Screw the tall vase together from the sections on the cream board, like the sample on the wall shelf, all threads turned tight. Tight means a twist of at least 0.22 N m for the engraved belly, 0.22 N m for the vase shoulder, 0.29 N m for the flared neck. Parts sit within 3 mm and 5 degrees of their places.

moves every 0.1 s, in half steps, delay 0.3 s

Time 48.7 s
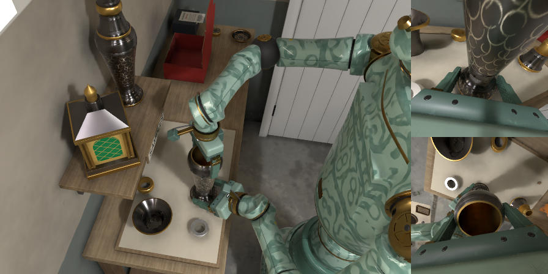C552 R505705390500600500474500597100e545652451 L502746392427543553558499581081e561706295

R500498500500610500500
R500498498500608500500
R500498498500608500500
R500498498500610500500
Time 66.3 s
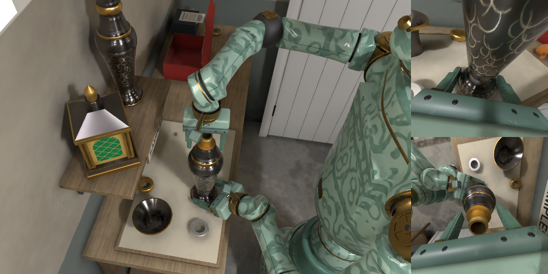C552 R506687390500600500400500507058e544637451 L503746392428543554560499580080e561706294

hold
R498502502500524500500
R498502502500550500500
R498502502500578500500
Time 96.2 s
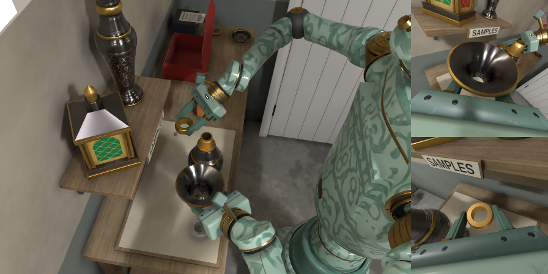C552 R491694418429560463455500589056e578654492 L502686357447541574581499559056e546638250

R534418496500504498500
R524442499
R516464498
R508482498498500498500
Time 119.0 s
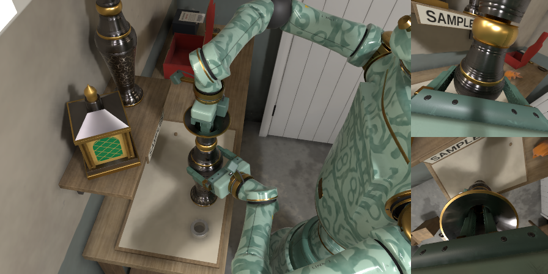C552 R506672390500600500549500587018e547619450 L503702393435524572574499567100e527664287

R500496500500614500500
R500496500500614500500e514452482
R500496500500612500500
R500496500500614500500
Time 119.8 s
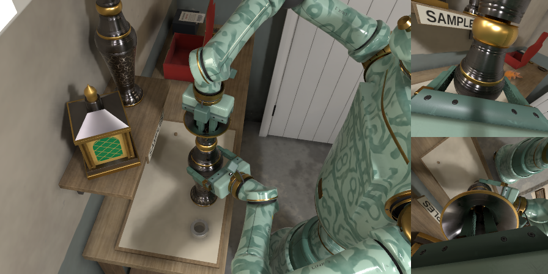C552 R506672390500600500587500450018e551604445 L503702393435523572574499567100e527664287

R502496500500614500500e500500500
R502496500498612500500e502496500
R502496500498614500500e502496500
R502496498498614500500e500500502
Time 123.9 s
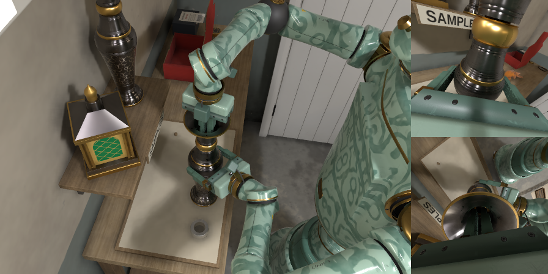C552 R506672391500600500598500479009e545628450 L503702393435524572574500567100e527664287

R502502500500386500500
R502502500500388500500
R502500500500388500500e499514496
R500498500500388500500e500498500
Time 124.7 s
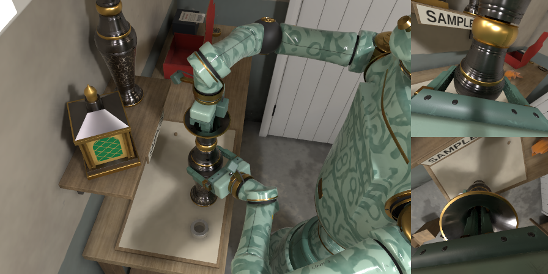C552 R506672390501600500524500597009e543639448 L503702393435524572574500567100e527664287

R502498500498388500500e500506500
R502500500500388500500e500502500
R500500502500388500500e500504500
R500500500500392500500
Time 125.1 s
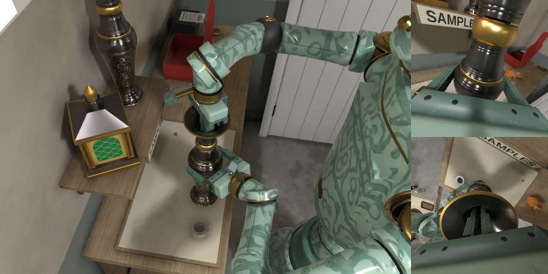C552 R506672390501600500445500583009e543639448 L503702393435524572574500567100e527664287

R502500500498410500500
R502500500500434500515
R500498500500466500500
hold
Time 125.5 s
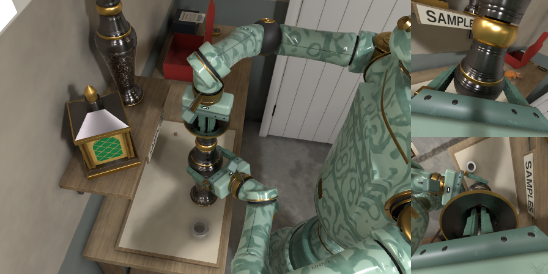C552 R506672390500600500400500509009e543642447 L503702393435524572574500567100e527664287

hold
R502498500500504500500
R502498500500506500500
R502498500500512500500
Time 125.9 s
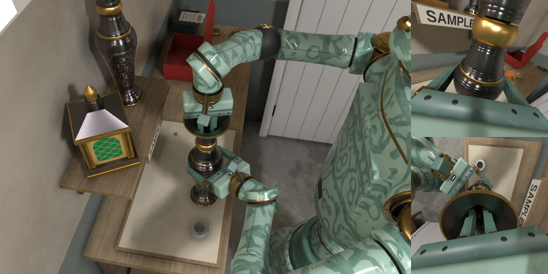C552 R506672391500600500401500487018e543643446 L503702393435524572574499567100e527664286

R502498500500538500500
R502498500500568500500
R502498498500592500500
R502498498502606500500
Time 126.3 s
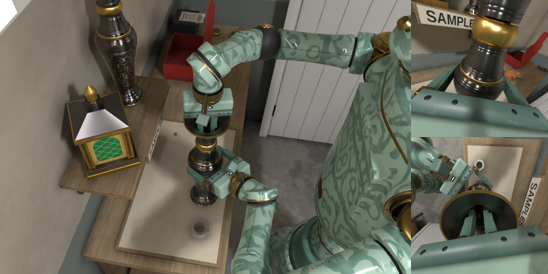C552 R506672391500600500400500495018e543642447 L503702393435524572574499567100e527664286

R500498500502610500500
R500498500500612500500
R500498500500612500500
R500496500500612500500
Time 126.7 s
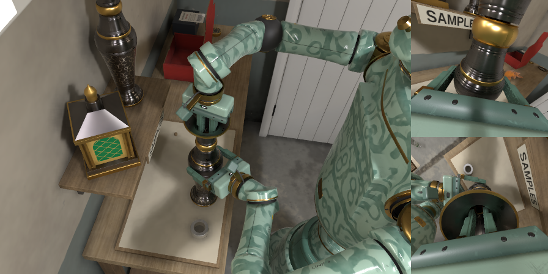C552 R506672390500600500414500551018e544636449 L503702393435524572574499567100e527664286

R500496500502612500500
R500496500502612500500
R500496500500612500500
R500496500500610500500
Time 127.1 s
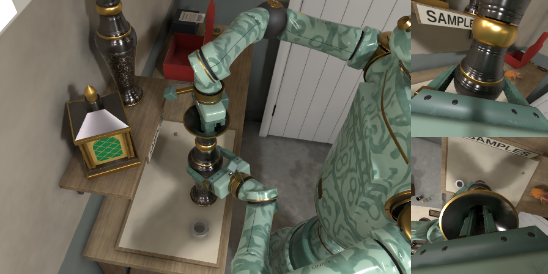C552 R506672390500600499479501598018e545628451 L503702393435524572574499567100e527664287

R500496500502612500500
R500496500502610500500
R500496500500610500500
R500496500500612500500
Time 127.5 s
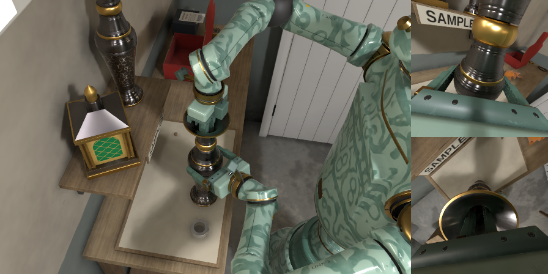C552 R506672390500600500566500576018e547617450 L503702393435524572574499567100e527664287

R500494500500612500500
R502494500500612500500
R502494500500612500500
R502494500500612500500
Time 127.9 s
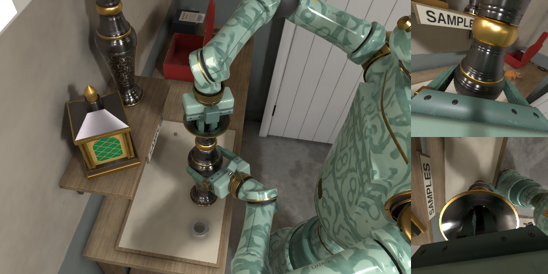C552 R506673390500600500599500514018e549611448 L503702393435524572574499567100e527664287

R502494500500612500500e506482490
R502494500500612500500e503492495
R502494502498612498500e500498500
R502494500498612498500e502496500
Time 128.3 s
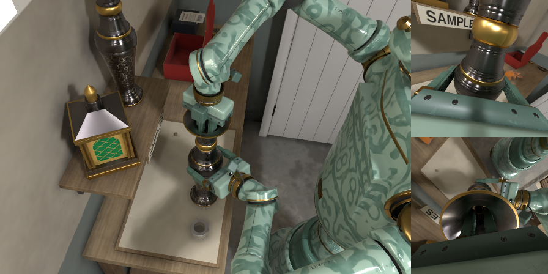C552 R506673390500600501571501429018e552602444 L503702393435523572574499567100e527664287

R502494500498612500500e502496502
R504494499500612500500e500500502
R502494500498612500500e499504504
R502494498498610500500e500500502
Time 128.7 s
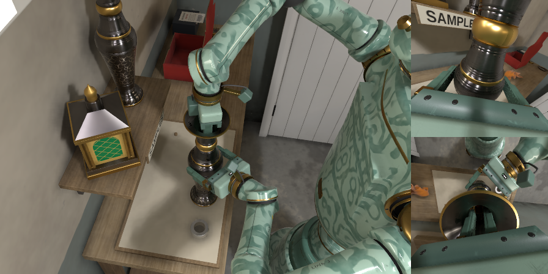C552 R505673391500600501497501400018e552602444 L503702393435524572574499567100e527664286

R503494497498610500500
R503494497498606500500e511474485
R503494497498598500500
R502494498498586500500
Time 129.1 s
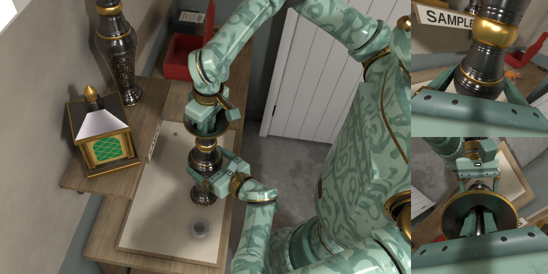C552 R505673391500600501425501434018e552601443 L503702393435524572574499567100e527664286

R500494498498574500500
R500496498500560502500
R500496500500538502500
hold
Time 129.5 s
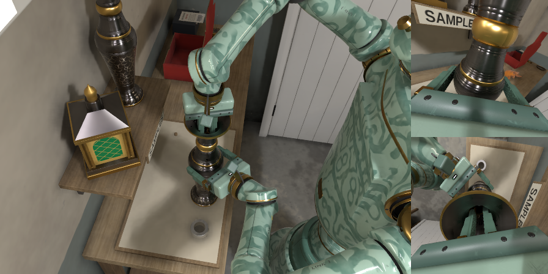C552 R506673391501600500400501495017e554596439 L503702393436524573575500566100e527663286

L502500500500494500491
hold
hold
hold
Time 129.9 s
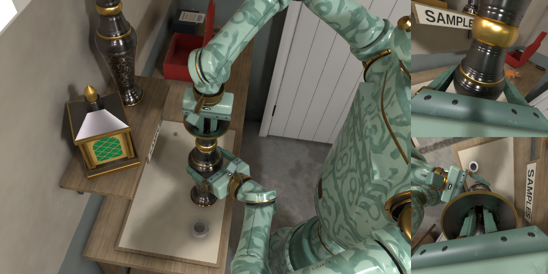C552 R506672390500600500401500516018e555595438 L503702393436523574576499565099e527663286

hold
R500498500500504500490 L502498500500496500511
hold
hold
L500500500
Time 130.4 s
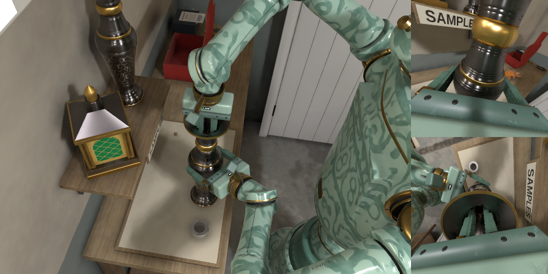C552 R506672390501600500401501517011e555595438 L503702393436523573575499566103e527663286

R502496500500496500500 L502498498
R502488500500486500500 L506496492
R500476500500474500500 L515494484
R500464500500460500500 L523492476
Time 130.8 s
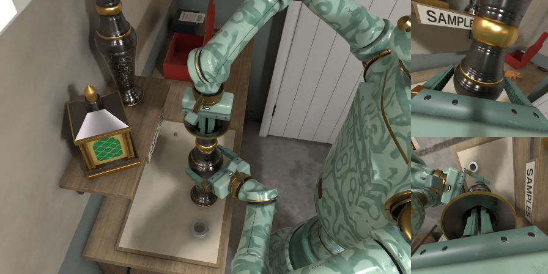C552 R506672390501600500402501518008e555595438 L503702393435523572574499567110e527664287

R502452502500448500500 L531488466e509492469
R504444501498440502500 L543484455
R513444501495444507517 L548482450
R522450505492454510500 L548482450
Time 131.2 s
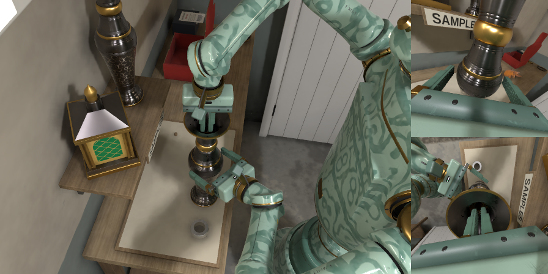C552 R505665390501600500401501489008e556594440 L508700388435524572574499567110e529663282

R536458512491468516531 L540484458
R553468519489482525500 L532488468
R566476522489490531506 L520492481
R571480525493494534500
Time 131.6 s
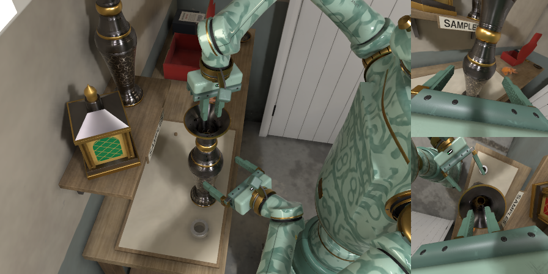C552 R509655391495600495409494458039e558593446 L516697379435524572574499567110e532663274

R562484521496498530500
R544490515499500521500
R527496510501500512500
hold
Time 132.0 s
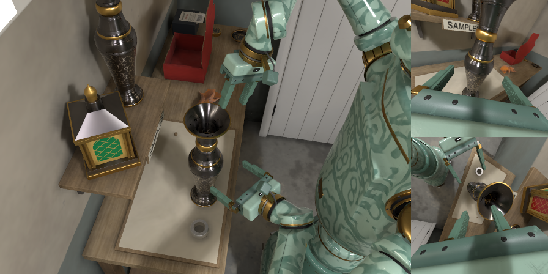C552 R522650396472595488417470453050e571587462 L520696375435523572574500567110e535663269

L500498500
hold
hold
hold
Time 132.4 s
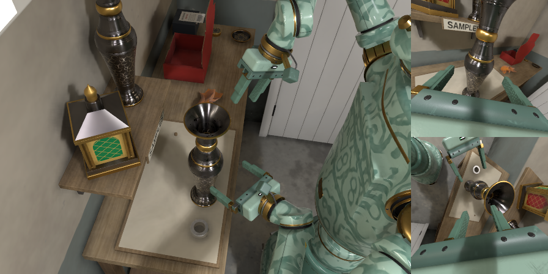C552 R527650398465593488420464453050e578585468 L519696375435523572574500567110e535663269

hold
hold
hold
hold
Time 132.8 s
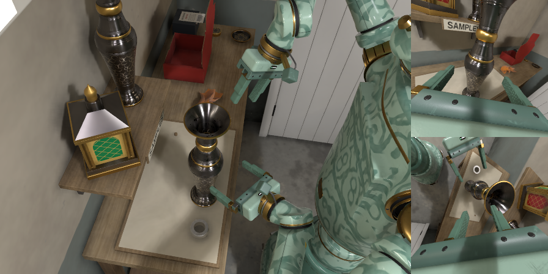C552 R527650398465593488420464453050e578585467 L519696375435523572574500567110e535663269

hold
hold
hold
hold
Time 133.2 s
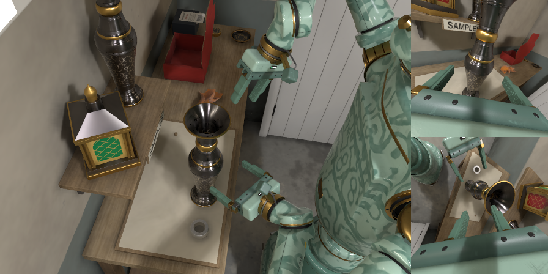C552 R527650398465593488420464453050e578585467 L519696375435523572574500567110e535663269

done
